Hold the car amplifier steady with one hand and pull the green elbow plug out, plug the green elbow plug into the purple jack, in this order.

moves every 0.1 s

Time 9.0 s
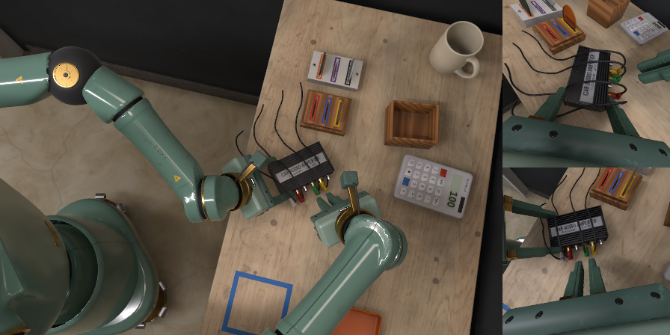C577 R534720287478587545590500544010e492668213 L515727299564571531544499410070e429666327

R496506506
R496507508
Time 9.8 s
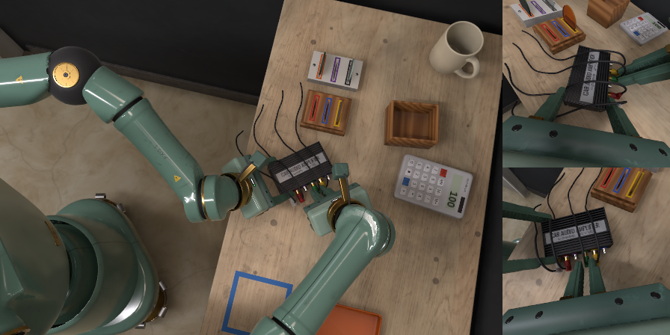C577 R531727292478587545590500544010e492671217 L515727299564571531544499410070e429666327

R497506503
R498505503
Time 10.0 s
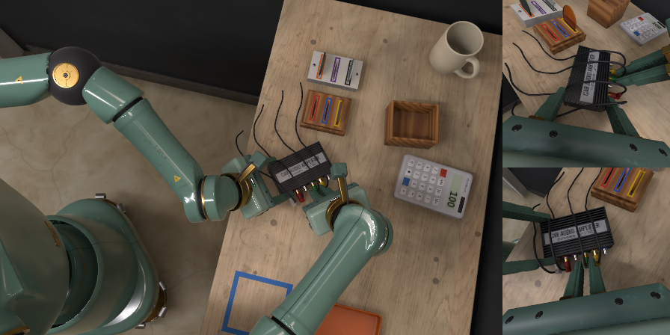C577 R531728293478586545590499544010e492671217 L515727299564571531544499410070e429666327

R498505503
R498504502499500500490
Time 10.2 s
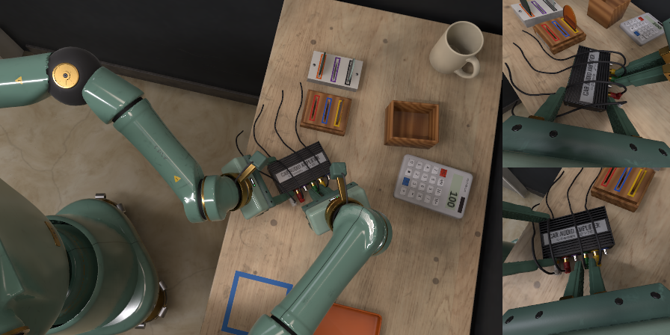C577 R531728293478587545590500544010e492672217 L515727299564571531544499410070e429666327

hold
R498502501500500500500
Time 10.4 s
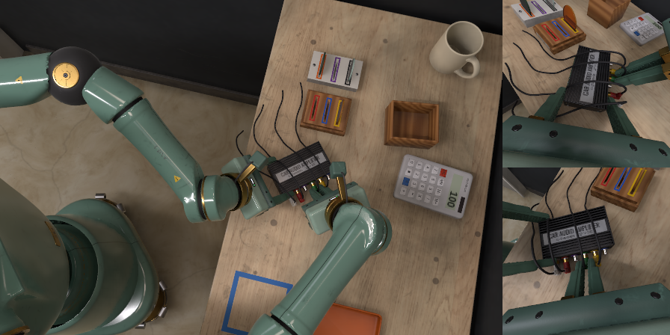C577 R531728293479587545590500544008e492671217 L515727299564571531544499410070e429666327

hold
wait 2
R500500498 L500500501
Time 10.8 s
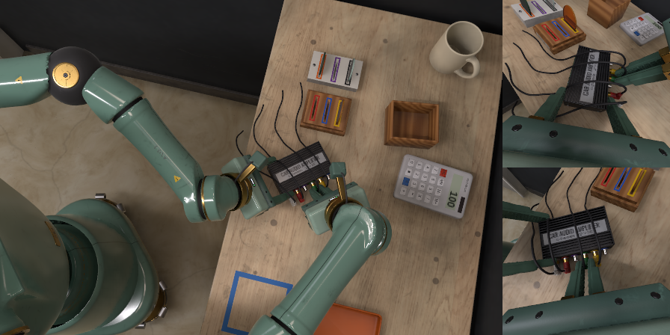C577 R531728293479587545590499544008e492672217 L515727299564571531544499410070e429666327

R502499495 L499500501
R503499492 L499500502
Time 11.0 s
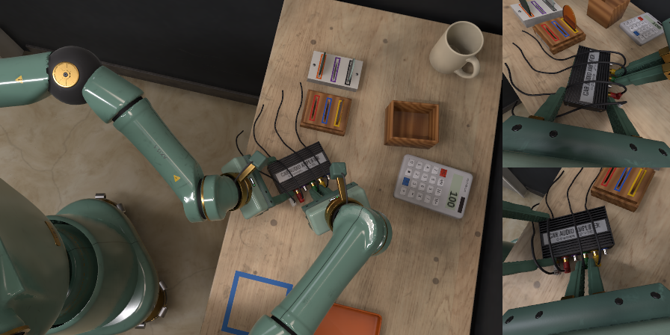C577 R531728293478586545590500544008e492672217 L515727299564571530543499410070e428666328

R504499491500500499500 L499500503
R505499491502500493500 L498500505
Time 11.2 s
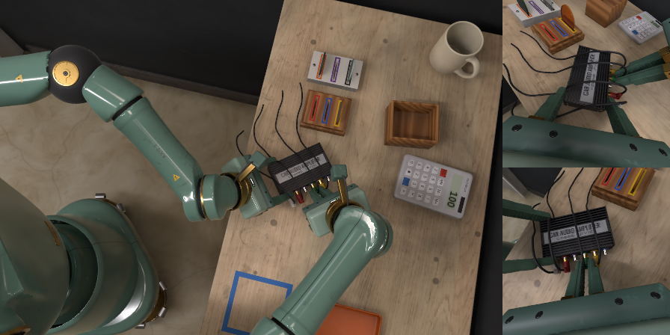C577 R531728292478586546590499544008e492672216 L515727298564571529542499409070e428665328

R505499490505501486500
R505499489506501482500 L498500506501497501500
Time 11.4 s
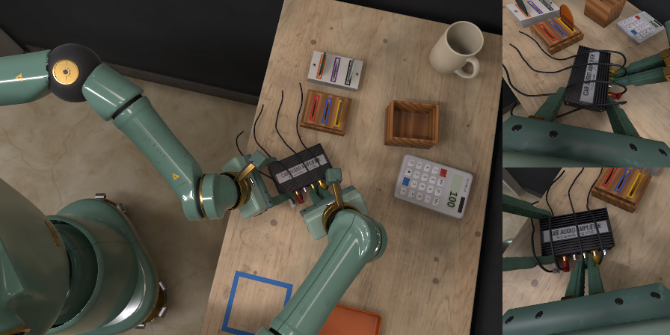C577 R531728292485585550589490544008e492672209 L515727298565571528541499409070e428665328

R505499489506501483500
R506499489500501495500
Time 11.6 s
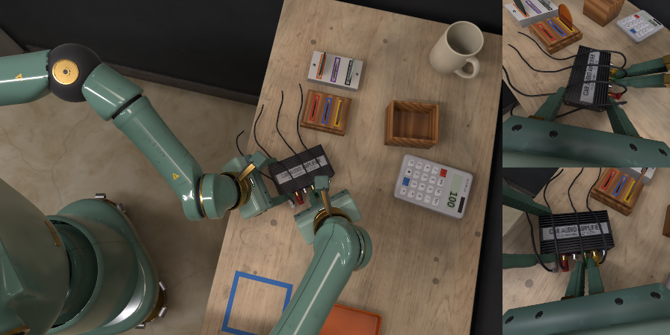C577 R531728291495583555587477543008e491672202 L515727298565571528540499409070e428665328

R507500490494501508500
R508500491491501515500
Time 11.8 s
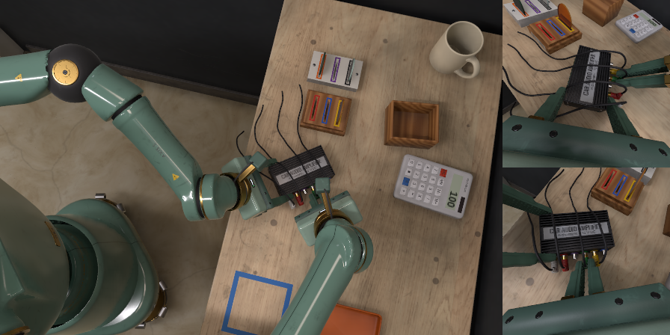C577 R531728291490584553588484544008e492672205 L515727298565571528540499409070e428665328

R508500491490501514500
R507499491493502508500
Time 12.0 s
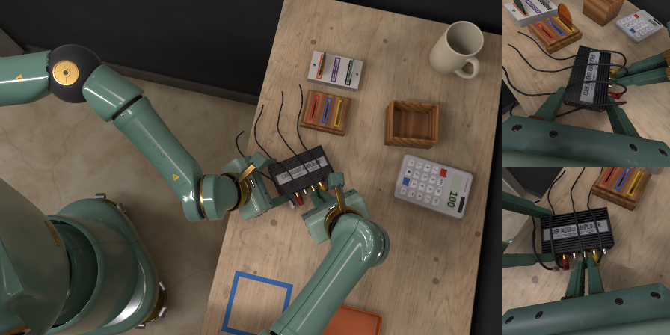C577 R531728290479585548589497545007e492672213 L515727298565571528541499409070e428665328

R506499492
hold
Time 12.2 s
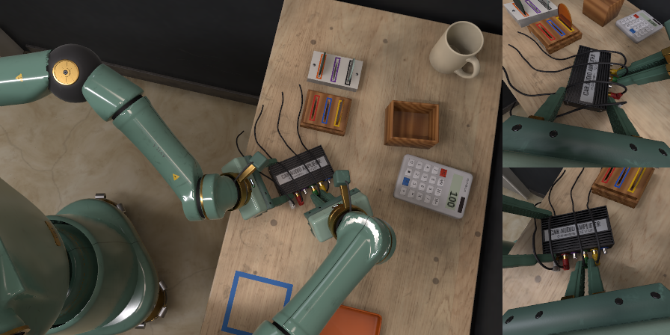C577 R531728290477585547590500544007e492672215 L515727298565571528540499408070e428665328

hold
R506500491501501491500
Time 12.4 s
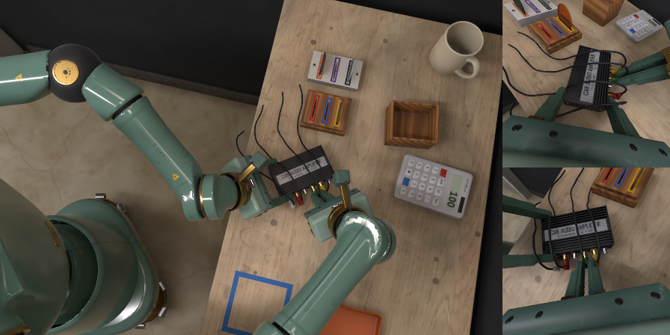C577 R531728290477585547590500544007e492672215 L515727298565571528540499408070e428665328

R506500491504501484500
R505500490506501481500e498496460
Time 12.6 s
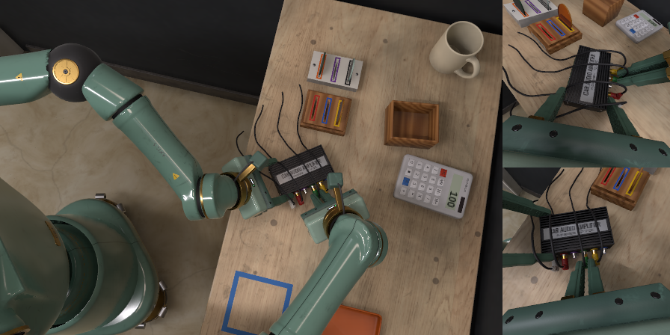C577 R531728290486585550589489544008e492672208 L515727298565571528540499408070e428665328

R505499490505501484500
R505499490499501495500
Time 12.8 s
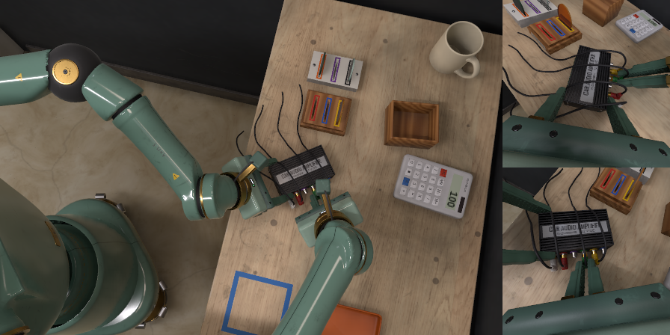C577 R531728290495583555587477543007e491672202 L515727298565571527540499408070e428665328

R506500491493501508500
R507500492491501515500
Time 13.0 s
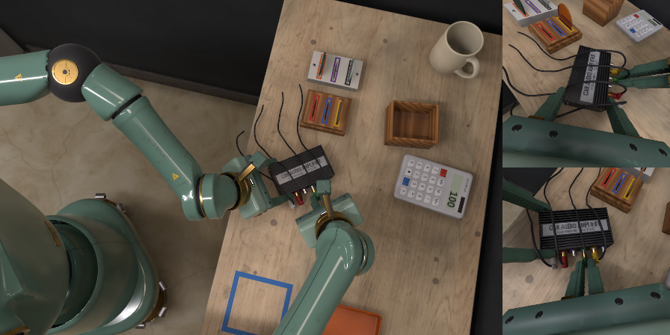C577 R532729289491585552589483543007e492672204 L514727299564571529542499409070e428665328

R503498498492500516500
R500498501495500510500
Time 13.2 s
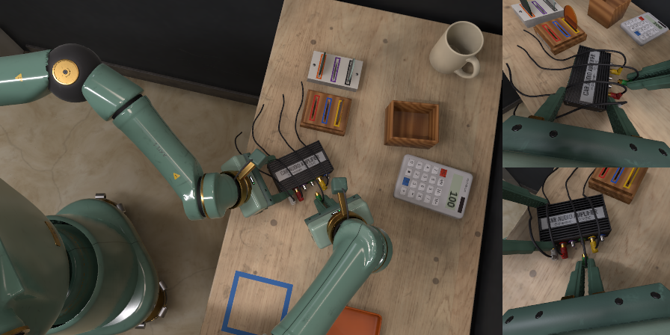C577 R533728288481586547590497544007e492671212 L514727300564571530543499410070e428665328

R499498501
hold
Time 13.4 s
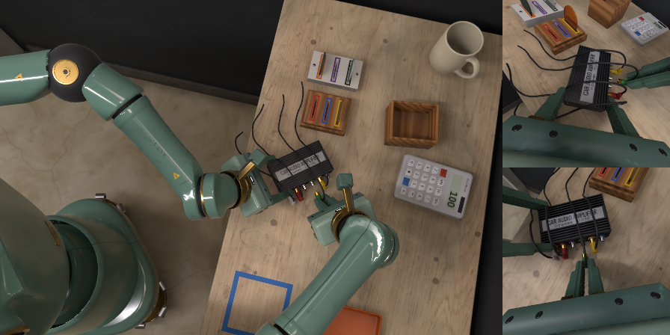C577 R533728288478587545590500544007e492671215 L514727300564571530543499410070e428665328

hold
R496500499
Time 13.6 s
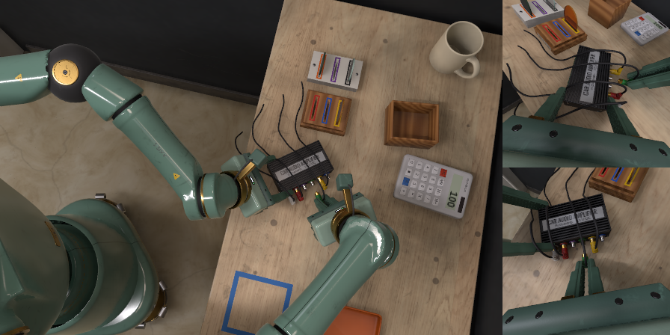C577 R533728288478587545590500544007e492671214 L514727300564571530544499410070e428665328

R493500497
R491500496
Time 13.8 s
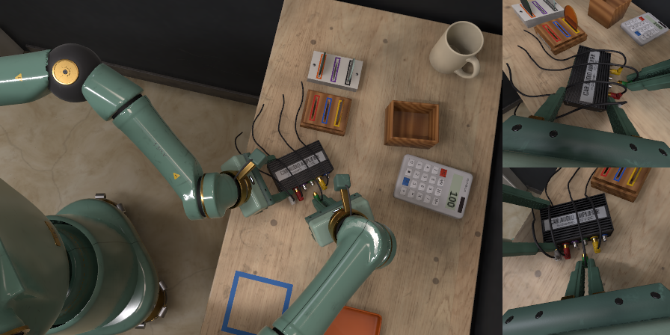C577 R532728287478587545590500544007e492671212 L514727300564571530544499410070e428665328

R491499498
R492500500
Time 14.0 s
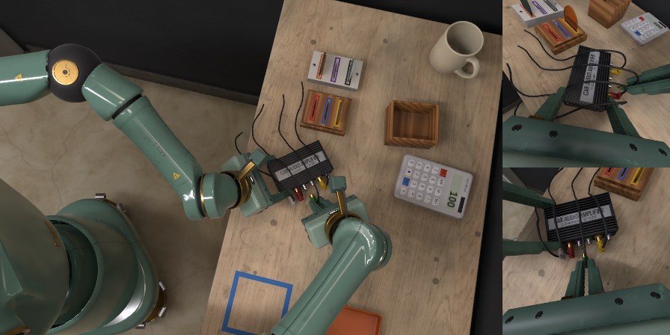C577 R530728287478587545590500544007e492671210 L514727300564571530544499410070e428665328

R494500502
hold
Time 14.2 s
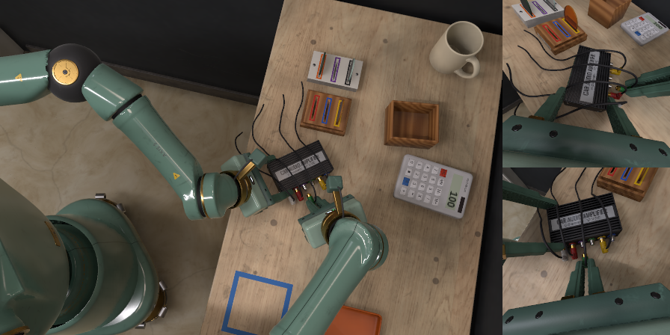C577 R529728287478587545590500544007e492671209 L514727300564571530544499410070e428665328

hold
hold
R498498503
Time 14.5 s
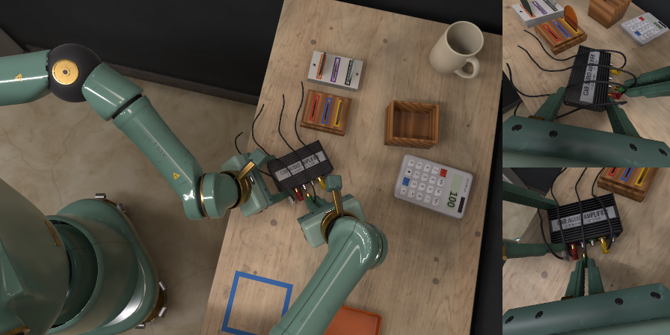C577 R529728287478587545590500544007e492671209 L514727300564571530544499410070e428665328

R497498506
R497498507
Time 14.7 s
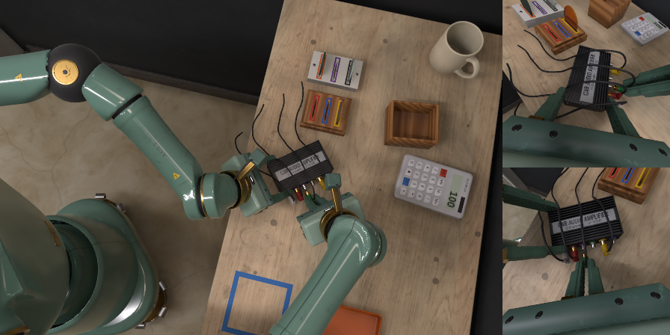C577 R528728288478587545590500544007e492671210 L514727300564571530544499410070e428665328

R498499505
R498499505
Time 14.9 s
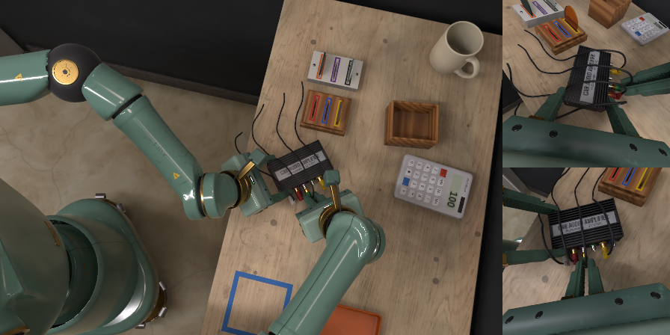C577 R528728289478587545590500544007e492671211 L514727300564571531544499410070e428665328

R497500505
R497499504
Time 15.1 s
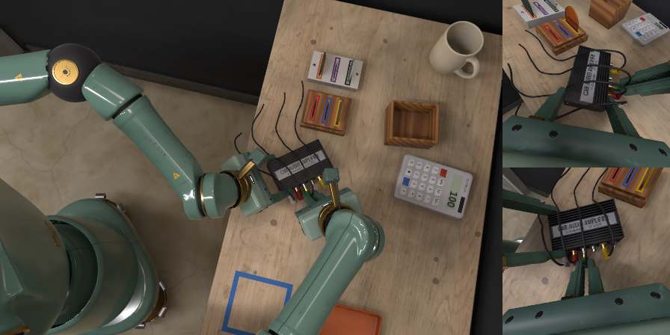C577 R527728290479587545590500544007e492671211 L514727300564571531544500410070e428665328

hold
hold
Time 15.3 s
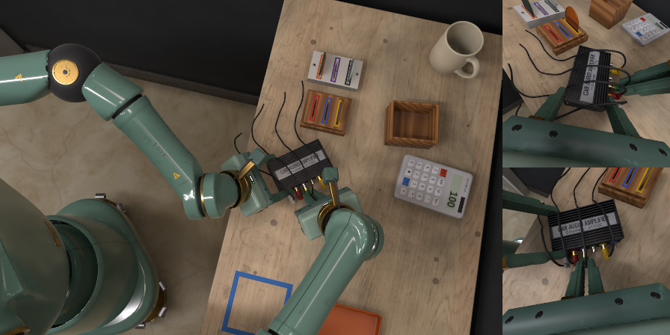C577 R527728290479587545590500543007e492671211 L514727300564571531544500410070e428665328

R498500502 L501500496
R498500503501498500500 L502500494
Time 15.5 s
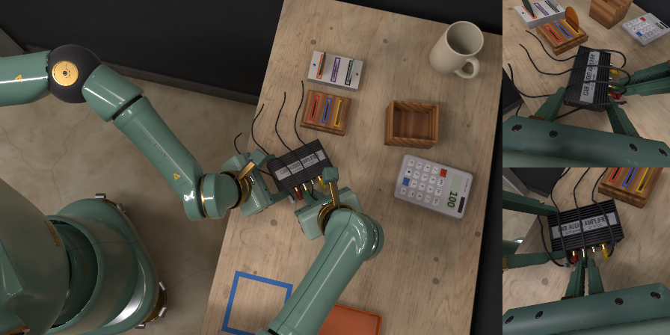C577 R527728290479587545590500544007e492671211 L514727300563571532545501410070e428665328

L502500492
R497500504500498502500 L503500491
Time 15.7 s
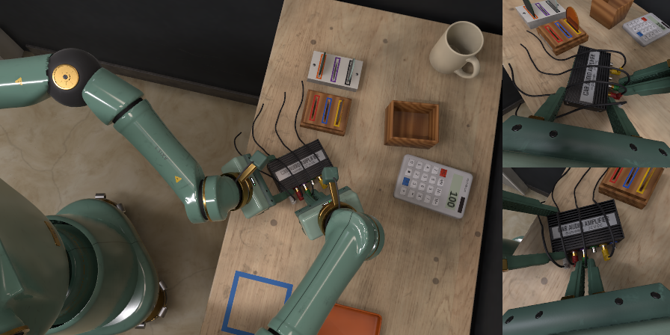C577 R528728290479587544589499545007e492671212 L514727300562571533546501411070e429666326

R497501505498499506500 L503500491
R496501506497499509500 L503500491
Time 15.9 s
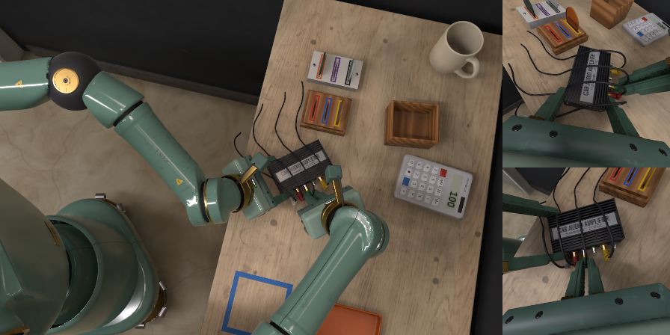C577 R528728290474587541589505545007e492671214 L515727299562571534546502411070e429666325

R495502506501499501500
R494502507505499493500e500506481
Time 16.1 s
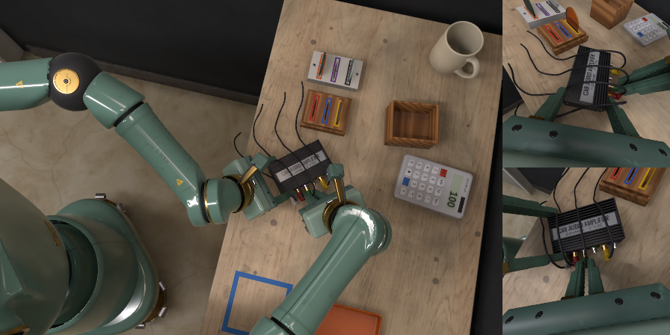C577 R528728290476588542589502545007e492671216 L515727299562571534547502411070e429666325

R494502507503500499500
R494501508499499509500
